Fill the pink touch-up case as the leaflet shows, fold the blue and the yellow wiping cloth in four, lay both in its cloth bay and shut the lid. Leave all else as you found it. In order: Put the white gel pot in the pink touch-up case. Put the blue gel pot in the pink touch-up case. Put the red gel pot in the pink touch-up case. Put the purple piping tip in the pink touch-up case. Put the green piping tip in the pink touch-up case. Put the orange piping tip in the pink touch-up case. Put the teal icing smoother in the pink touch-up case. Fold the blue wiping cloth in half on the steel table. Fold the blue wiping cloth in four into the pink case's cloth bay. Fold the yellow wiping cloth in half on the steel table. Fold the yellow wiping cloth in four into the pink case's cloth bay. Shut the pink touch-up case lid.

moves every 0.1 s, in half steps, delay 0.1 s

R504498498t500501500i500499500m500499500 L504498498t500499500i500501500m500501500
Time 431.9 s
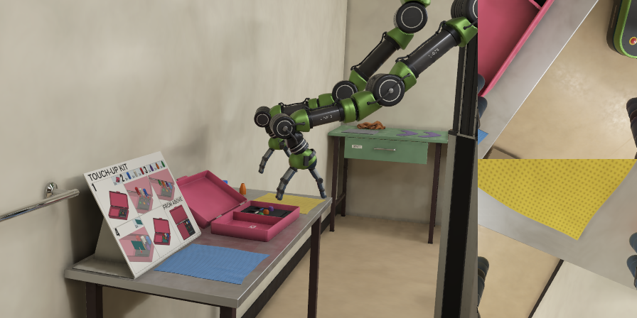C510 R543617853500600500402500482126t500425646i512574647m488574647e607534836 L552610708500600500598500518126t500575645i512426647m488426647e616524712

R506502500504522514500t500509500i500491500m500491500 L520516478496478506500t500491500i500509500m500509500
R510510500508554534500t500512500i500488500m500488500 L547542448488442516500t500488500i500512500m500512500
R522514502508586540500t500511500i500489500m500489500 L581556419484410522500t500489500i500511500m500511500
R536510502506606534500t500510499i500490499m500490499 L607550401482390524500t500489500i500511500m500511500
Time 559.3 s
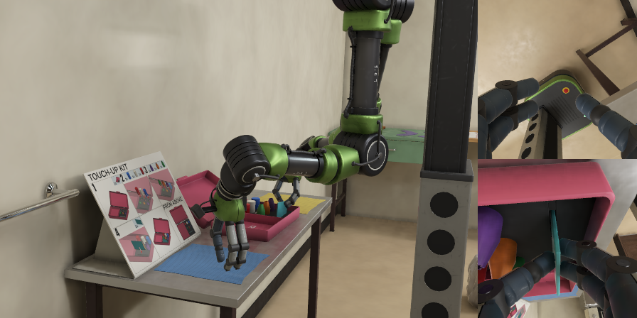C510 R543629757484581443594495467000t500491645i512507647m488507647e597550708 L496606542500600500450500587034t500526646i512475647m488475647e571554582

R500500493517500493500
R499500491519498494500
R498502489518498492500
R497502490517498493500
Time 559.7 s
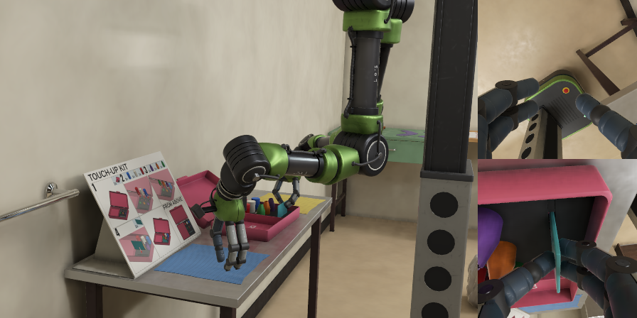C510 R543629756487586451594495467000t500491645i512507647m488507647e598552702 L496606542500600500450500587034t500526646i512475647m488475647e571554582

R500506493513500495500
R500508496
hold
R501506497
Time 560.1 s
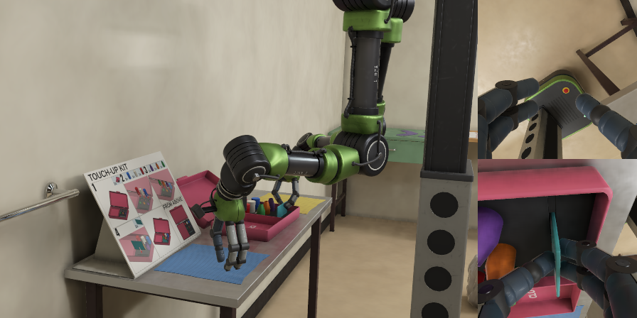C510 R543630756489589455594495467000t500491645i512508647m488507646e599552700 L496606542500600500450500587034t500526646i512475647m488475647e571554582

R502498499i500489494
hold
hold
R502500499
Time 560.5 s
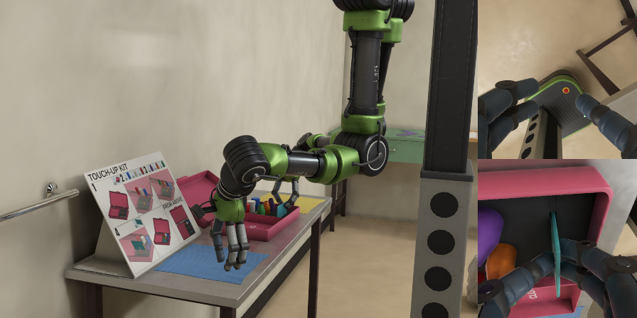C510 R543630756489589455594495467000t500491645i512507647m488507646e599552699 L496606542500600500450500587034t500526646i512475647m488475647e571554582

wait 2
R502500496500500500500t500509496i500490495m500492496 Lt500501500i500499500m500499500
Rt500504499i500496499m500497499
Rt500499500i500501500m500501500
Rt500498500i500502500m500502500
Rt500497500i500503500m500503500
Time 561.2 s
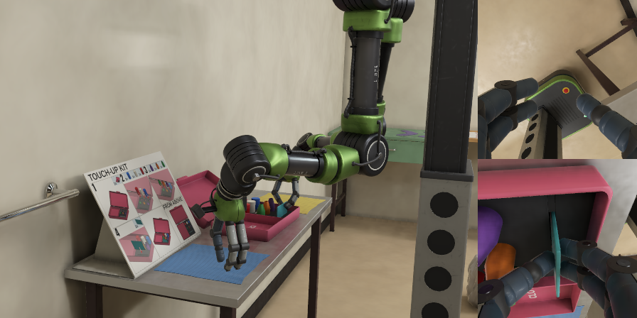C510 R543630755489589455594495467002t500490645i512509647m488508647e599553699 L496606542500600500450500587036t500527646i512474647m488474647e571554582

Rt500496500i500504500m500504500
Rt500489500i500510500m500511500
Rt500485500i500515499m500516500
Rt500488500
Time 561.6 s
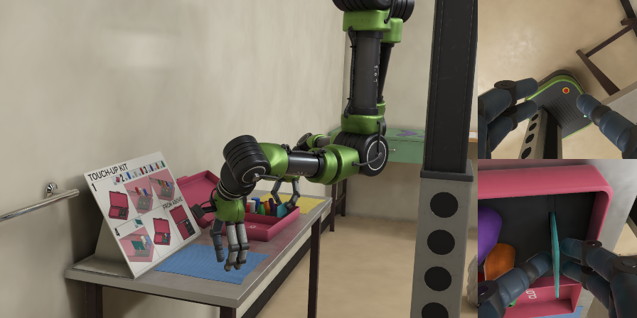C510 R543630755489589455594495467016t500482645i512515647m488515646e599553699 L496606542500600500450500587036t500527646i512474647m488474647e571554582

Ri500508500
hold
hold
R502496499 L501500502500502500500
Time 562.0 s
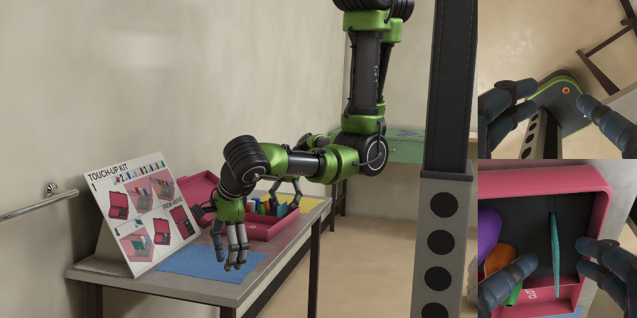C510 R543630755489589455594495467035t500473645i512526647m488526646e599553699 L496606542500600500450500587036t500527646i512474647m488474647e571554582

R502474499 L493502536495526499500
R501446497500498500500 L485506582487558498500
R491430480506476499500 L478510623481584499500
R476428458514446496500 L475512646480598502500
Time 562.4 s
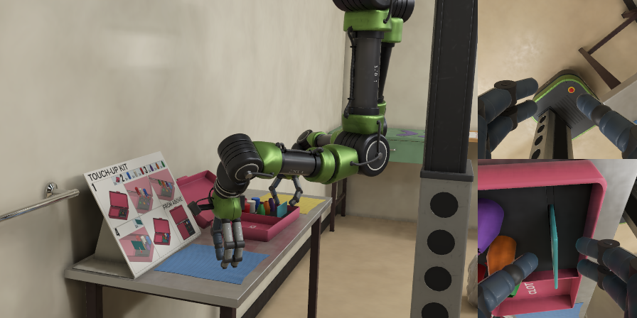C510 R543624755490589456595495469035t500473645i512526647m488526646e599553697 L493607551500600495471505596036t500527646i512474647m488474647e572554582

R464444433521416497500 L477514652483602507500
R456460419527396498500 L478514655487604510500
R449476412528386500500 L480514654489602513500
R446484411527382503500 L480514654493600516500
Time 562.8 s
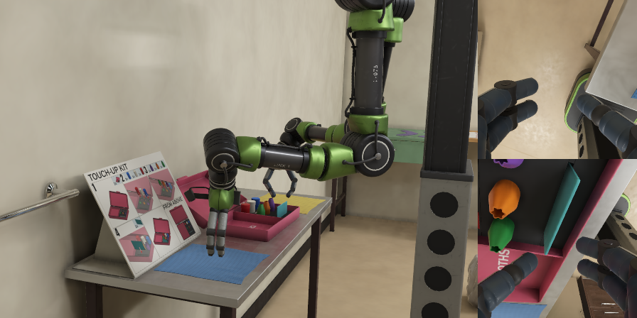C510 R537617744511594468599494516036t500473645i512526647m488526646e598553694 L489609575491599487524515596036t500527646i512474647m488474647e574554580

R443488408526380506500 L480514654494598517500
R440492408524380509500 L480514654495598519500
R435492406523380512500 L480512654495600519500
R431494404522380515500 L483512655493602520500
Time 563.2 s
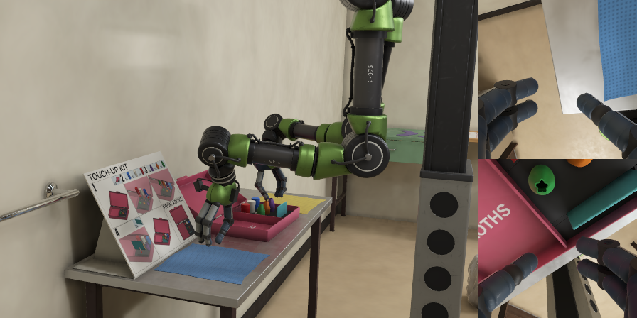C510 R528616731520598493570491571036t500473645i512526647m488526646e595553692 L485611598476597491567523571036t500527646i512474647m488474647e572554579

R427494401522380518500 L483512655490604519500
R425496398520380519500 L485512654489606518500
R424496396518380520500 L482512653488606516500
R423498394518380520500 L482510653486606512500
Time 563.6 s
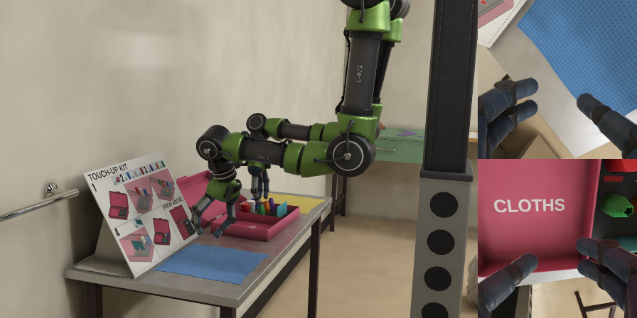C510 R516615716508599515515484598036t500473645i512526647m488526646e593553689 L481613622465594502591534524036t500527646i512474647m488474647e564554581

R425498398515380519500 L481508644484598509500
R426498404515380519500 L481506631482590505500
R430498411514378517500 L486504596486564504500
R433498419516378516500 L492500555492538502500
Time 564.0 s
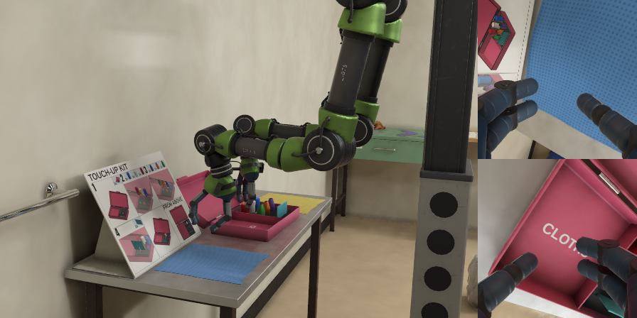C510 R504615701486596522456474586036t500473645i512526647m488526646e589553687 L478615643464593511589538475036t500527646i512474647m488474647e552552591

R439498426515378514500
R445496437516380512500 L503498505500506500500
R461496453513406506500 L503498501
R477496472
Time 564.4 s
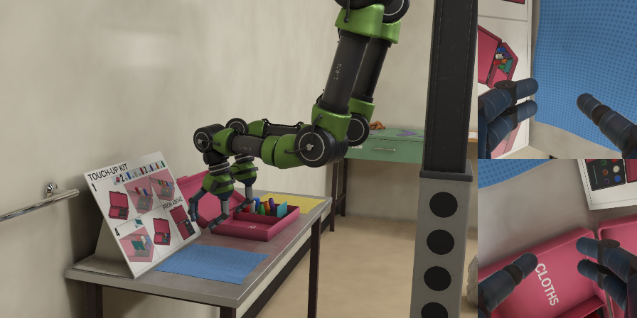C510 R494615691467593515417464542036t500473645i512526647m488526646e584552684 L477615646465593512587537469036t500527646i512474647m488474647e551552593

hold
hold
hold
hold
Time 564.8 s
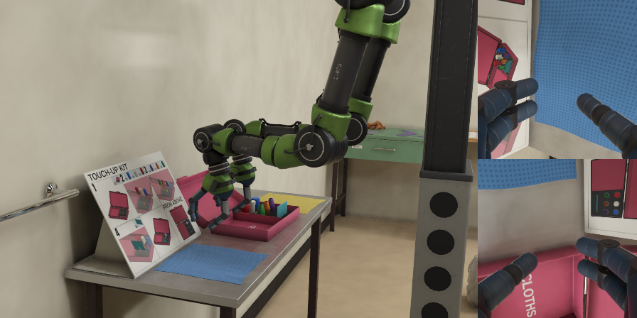C510 R493615690465593513413463532036t500473645i512526647m488526646e583551684 L477615646465593512587537468036t500527646i512474647m488474647e550551593

hold
hold
B499503500
B496513499
B492527498
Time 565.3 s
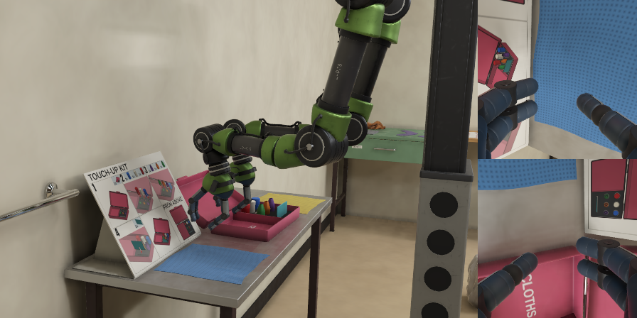C510 R493615688465593512413463532036t500473645i512526647m488526646e583551682 L477615645465593512587537468036t500527646i512474647m488474647e550551591

B489541497
B487549497
B486549497
B488541497
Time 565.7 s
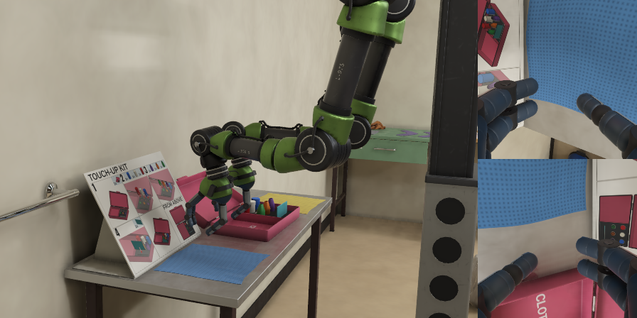C510 R492615668465593513413463532036t500473645i512526647m488526646e582552663 L476615625465593513587537468036t500527646i512474647m488474647e549552572

B492528498
hold
hold
hold
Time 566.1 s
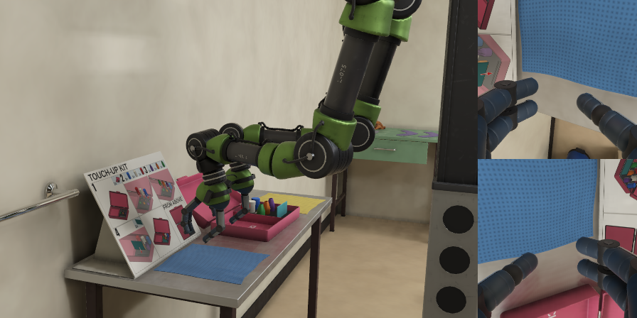C510 R492615662466593513413463533036t500473645i512526647m488526646e582551656 L475615619465593513587537468036t500527646i512474647m488474647e548551565

hold
hold
hold
hold
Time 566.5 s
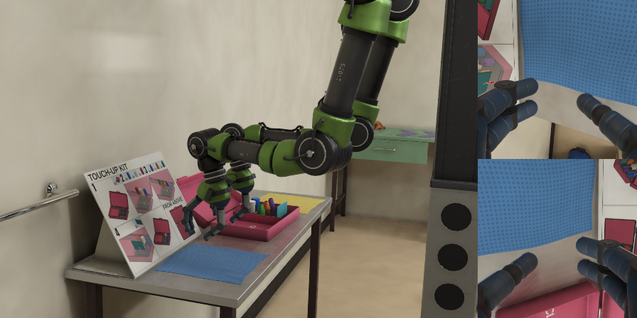C510 R492615663465593513413463533036t500473645i512526647m488526646e582552656 L475615620465593513587537467036t500527646i512474647m488474647e548552565

hold
hold
hold
hold
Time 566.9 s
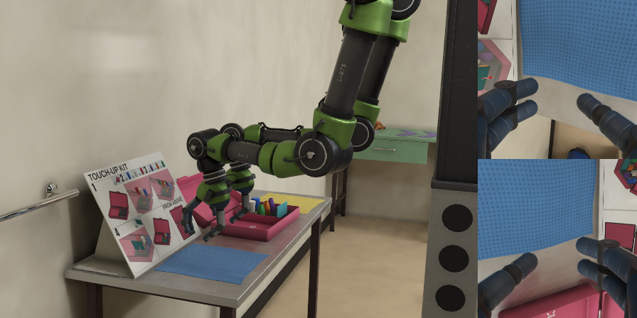C510 R492615662466593513413463533036t500473645i512526647m488526646e582551656 L475615619465593513587537467036t500527646i512474647m488474647e548551565

hold
hold
R502502496499500498500 L502502496499500498500
R501522497496500489500 L501520497496500489500
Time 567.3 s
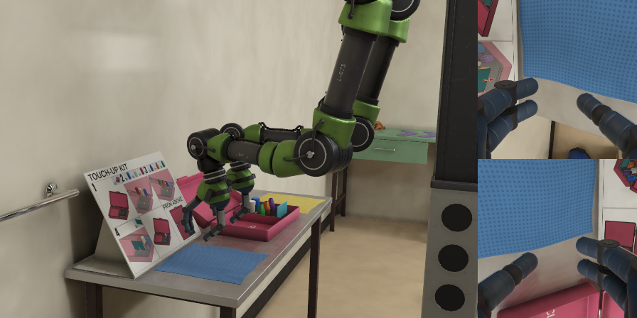C510 R492615663466593513413463533036t500473645i512526647m488526646e582551656 L475615619465593513587537467036t500527646i512474647m488474647e548551565

R500544500490500476500 L499542498490500476500
R498560501487500466500 L497560499487500466500
R497570502486500460500 L499570498486500460500
R497572499484500458500 L498572497484500458500
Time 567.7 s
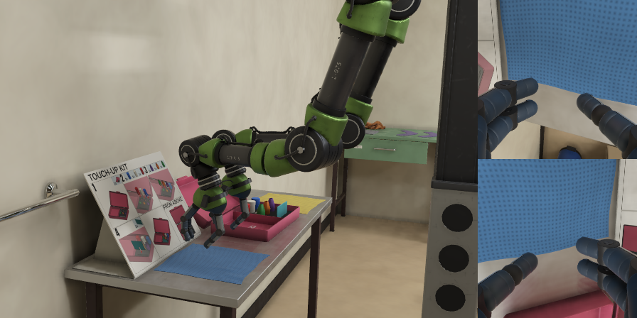C510 R492623662480598508409478534036t500473645i512526647m488526646e572548657 L475623619479598507591522466036t500527646i512474647m488474647e539548571

R499572498486500460500 L501572497484500458500
R502570496488500468500 L502570496488500468500
R503566498491500480500 L504566495491500477500
R506554499496500489500 L507556496
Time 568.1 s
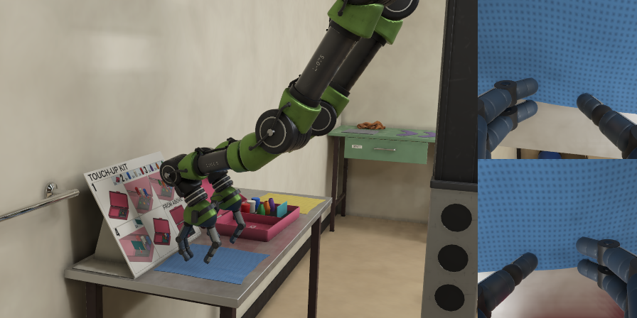C510 R491635662498600501406498535036t500473645i512526647m488526646e553539660 L475635619498600501594502465036t500527646i512474647m488474647e523539581

R507540500 L507542496
R506522499
R506510499 L505510497
hold
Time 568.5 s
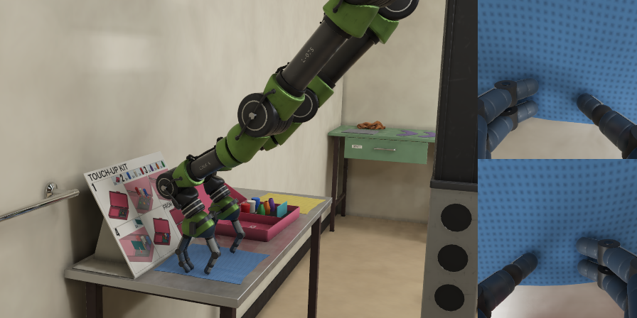C510 R491640662500600501406500535035t500473645i512525646m488526646e543532661 L475640619500600500594500465035t500527646i512474646m488475646e516533585

hold
hold
Rt500500501 Lm500499501
Rt500503501i500497501m500497501 Lt500495500i500503501m500503501
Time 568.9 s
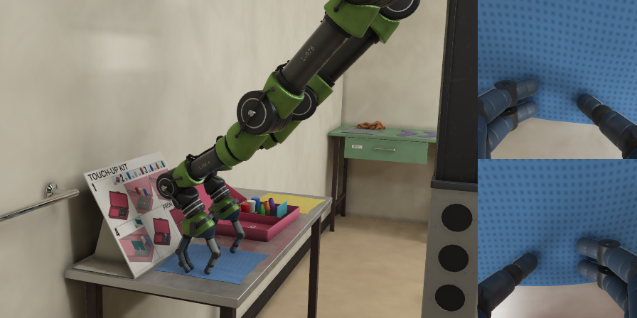C510 R491640662500600501406500535035t500473645i512525646m488526646e543531661 L475640619500600500594500465035t500527646i512474646m488475646e516532586

Rt500504500i500496500m500496500 L505504497499500498500i500504501m500504501
Rt500505500i500495500m500495500 Lt500494500i500505500m500505500
R506502499t500505500i500495500m500495500 Lt500494500i500505500m500505500
Rt500504500i500496500m500495500 Lt500494500i500505500m500505500
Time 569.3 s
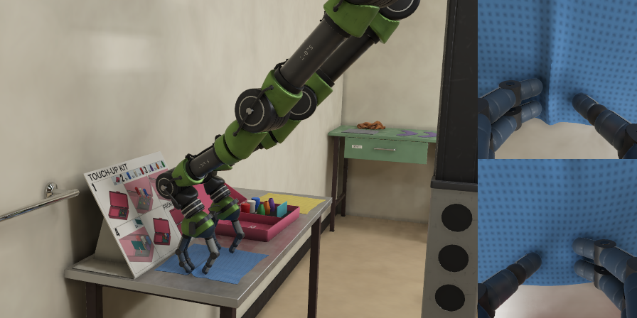C510 R492640662500600500406500535026t500478645i512521646m488521646e543531661 L475640619500600500594500465025t500521646i512479646m488480646e514531587

Rt500504500i500496500m500496500 Lt500494500
Rt500504500i500496500m500495500 L507504496499500498500t500494500i500504501m500504501
Rt500504500i500496500m500496500 Lt500494500i500504501m500504501
Rt500504500i500496500m500496500 Lt500494500i500504501m500504501
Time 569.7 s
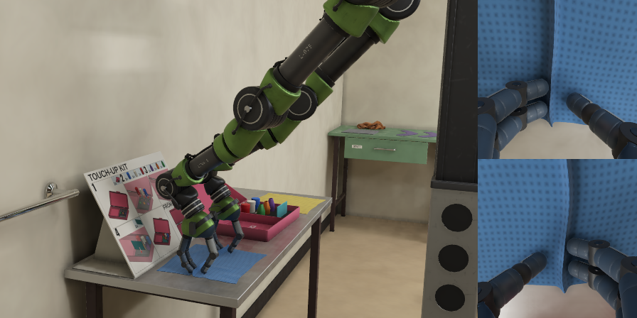C510 R492640662501600500406500535014t500484645i512515646m488515646e543531661 L475640619501600500594499465011t500514646i512486646m488486646e513529588

Rt500504500i500496500m500496500 Lt500494500i500504501m500504501
Rt500503501i500496501m500496501 Lt500494500i500504501m500504501
Rt500503501m500496501 Lt500494499i500505500m500504500
Rt500504500i500496500m500496500 Lt500494500i500505500m500505500
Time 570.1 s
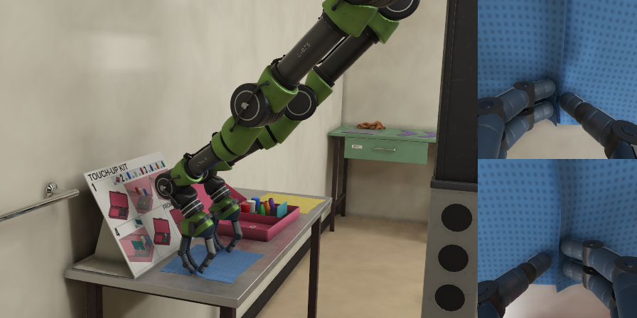C510 R492640662500600500406500535007t500487645i512512647m488511647e543531661 L475640619501600500594499465002t500509646i512490647m488490646e512528588

Rt500505500i500495500m500495500 Lt500494500i500505500m500505500
Rt500505500i500495500m500495500 Lt500499500i500505500
Rt500505500i500495500m500495500 Lt500500499i500506500m500500499
Rt500499500i500494500m500494500 Lt500492497i500505498m500505498
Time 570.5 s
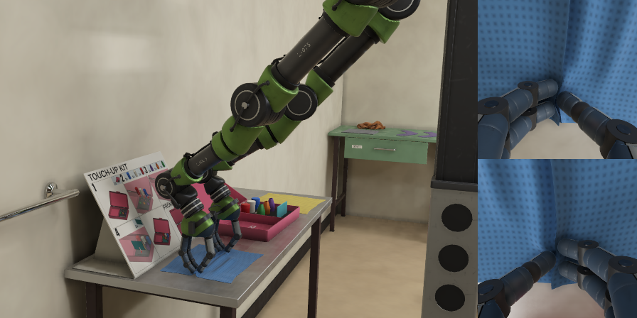C510 R492640662500600500406500535000t500491646i512508647m488507647e543531661 L475640619501600500594499465000t500509646i512493647m488492647e512528588

Ri500494500m500494500 Lt500482491i500511494m500512494
Ri500493499 Lt500473485i500517490m500519491
Rt500506498i500496498m500496498 L508504493t500472483i500520489m500521489
Rt500517493i500489494m500489494 Lm500521490
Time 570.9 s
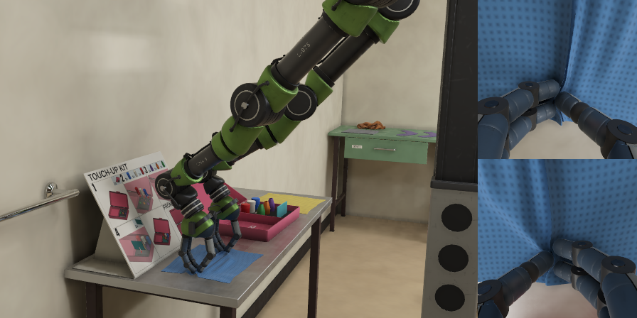C510 R491640662500600500406500535000t500489646i512505647m488502647e543531661 L475640619501600500594498465000t500506645i512493646m488493646e512528588

Rt500526487i500482490m500483490
Rt500526485i500480489m500481489 Li500520490
hold
R503498501501500502500 L504502495501500502500
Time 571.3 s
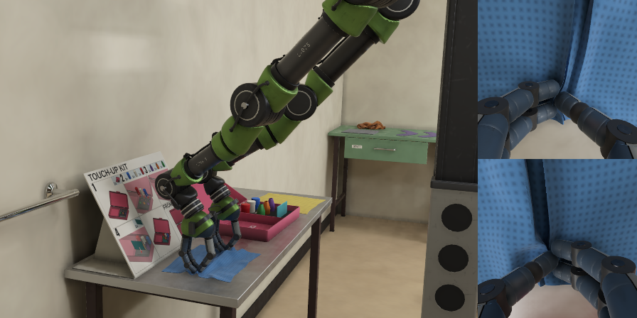C510 R492640662500600500406500535000t500492645i512503646m488502646e543531661 L475640619502600500594498465000t500506645i512493646m488493646e512528588

R499486503502500508500 L501490497502500508500
R498474504505500513500 L500476496505500513500
R499462503506500518500 L500464496506500518500
R499456503507500519500 L501456497507500519500t500475485
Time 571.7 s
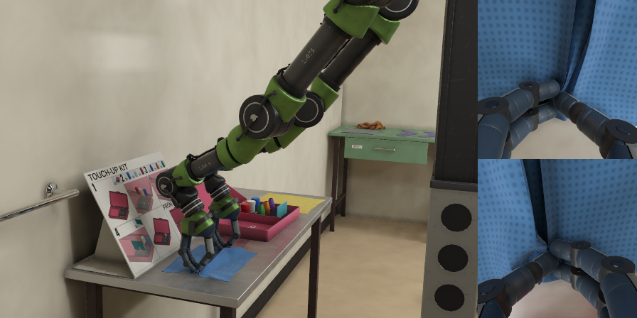C510 R490637662495600502407495535000t500492645i512502646m488502646e552538660 L474638619497600501594503465000t500505645i512493646m488494646e522538582

R497454502508500521500 L497452499508500521500
R490440506511500526500 L489438502512500528500
R480420509514500536500 L480420505514500536500
R467404515515500537500 L467402510513500539500
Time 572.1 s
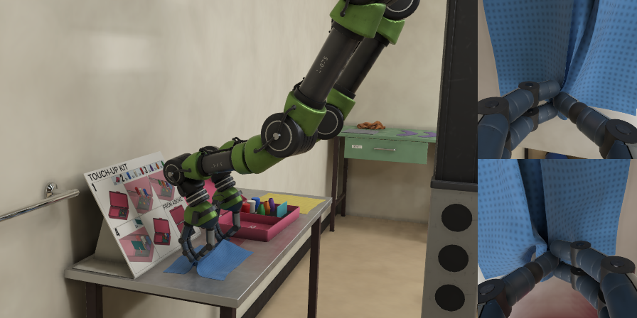C510 R488629663482598507408481535000t500492645i512502646m488502646e565545658 L472629620484598507592518465000t500505645i512493646m488494646e533545575

R459394517515500537500 L457392514513498539500
R449392521514500536500 L448390519514498536500
R449398521513500534500 L447398517513500534500
R481438507512500528500 L482438506510500529500
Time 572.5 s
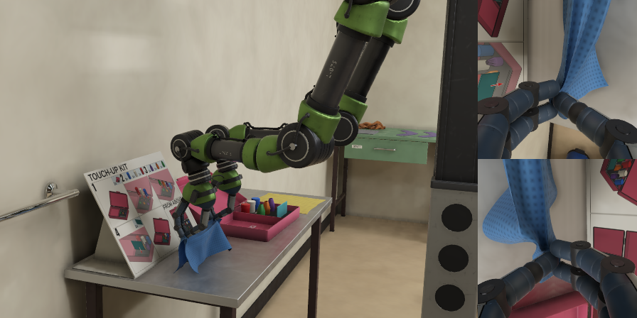C510 R481613666463592514414461533000t500492645i512502646m488501646e572548657 L465613623465593514587538468000t500505645i512493646m488494646e539548570

R526488489509500523500 L525488487509500523500
R565532476507500517500 L564532474506500518500
R584556469506500515500 L583556467506500515500
R590568468505500513500 L589568466505500513500
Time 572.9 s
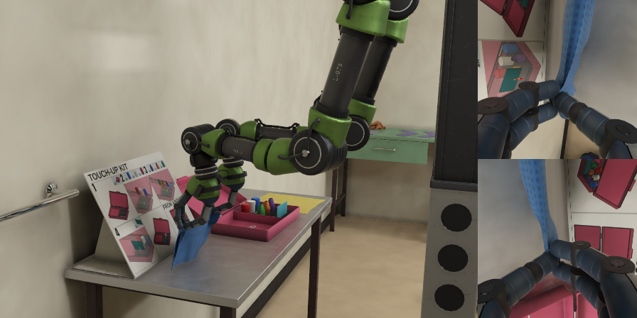C510 R486613664454587517418451531000t500492645i512502646m488501646e584552656 L470613621455588517582548469000t500505645i512493646m488494646e549552564

R590576468504500511500 L589574466504500511500
R588578469503500510500 L587578467503500510500
R584578469503500510500 L585578466503500510500
R584576469502498508500 L583574467502500508500
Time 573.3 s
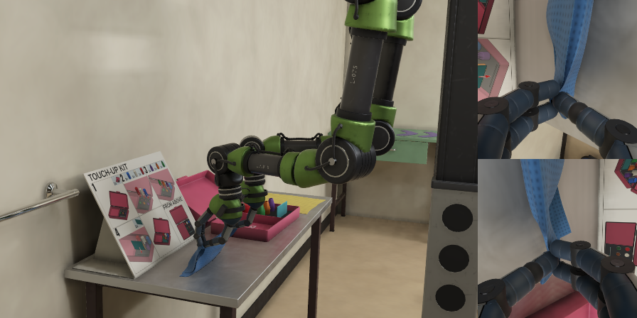C510 R499624659449584519421446530000t500492645i512502645m488501646e599554655 L483625616450585519579553471000t500505645i512493646m488494646e561554555

R584570469 L585568466501500506500
R584560469502500503500 L583558467502500503500
R580548471 L578548468
R574534472501500502500 L573534471
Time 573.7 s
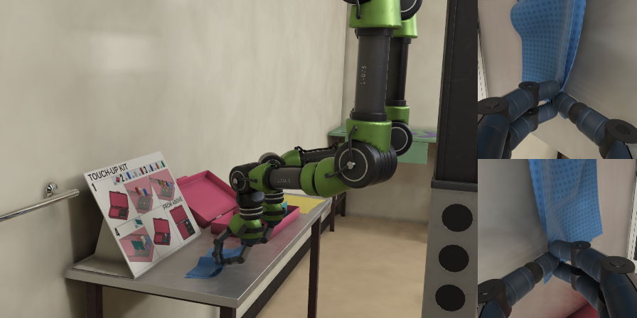C510 R511634655447582520423443529000t500492645i512502645m488501646e610554655 L495634612448583519578556471000t500505645i512493646m488494646e569554548

R567524476 L565524473
R550514482 L549514480
hold
hold
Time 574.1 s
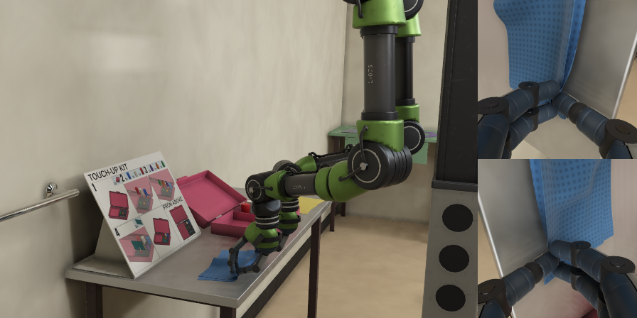C510 R519637652446582520423443528000t500492645i512502645m488501646e616553656 L503637608448583520578556471000t500505645i512493646m488494646e574553542

hold
hold
hold
Rt500521488i500485492m500484491 Lt500478486i500517491m500516491
